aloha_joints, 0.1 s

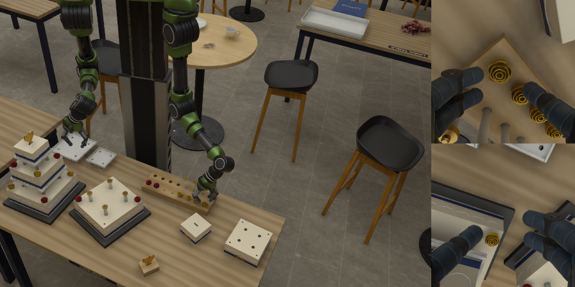R joints -20 -31 129 -40 -100 -89, 267 -227 952, 0 0 -100, -22 98 0, 38, tips 0 -28 146, 12 27 146, -12 27 147. L joints 48 -2 81 37 -95 73, 343 414 809, -6 -4 -100, 51 -86 0, 37, tips 0 27 146, 12 -27 146, -12 -27 146. Torso joints 768. Base. Camera 1623 569 2293, -75 -8 -66, -17 98 7
[0.831, -0.035, 1.417, 0.649, -1.660, 1.266, 0.29, 0.000, 0.027, 0.146, 0.012, -0.027, 0.146, -0.012, -0.027, 0.146, -0.347, -0.548, 2.244, -0.703, -1.747, -1.550, 0.30, 0.000, -0.028, 0.146, 0.012, 0.027, 0.146, -0.012, 0.027, 0.147, 0.768, 0.000, 0.000, 0.000]

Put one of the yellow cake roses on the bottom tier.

[0.834, -0.028, 1.392, 0.647, -1.648, 1.253, 0.30, 0.000, 0.028, 0.146, 0.012, -0.027, 0.147, -0.012, -0.027, 0.147, -0.347, -0.548, 2.244, -0.703, -1.747, -1.550, 0.31, 0.000, -0.028, 0.146, 0.012, 0.026, 0.146, -0.012, 0.028, 0.147, 0.768, 0.000, 0.000, 0.000]
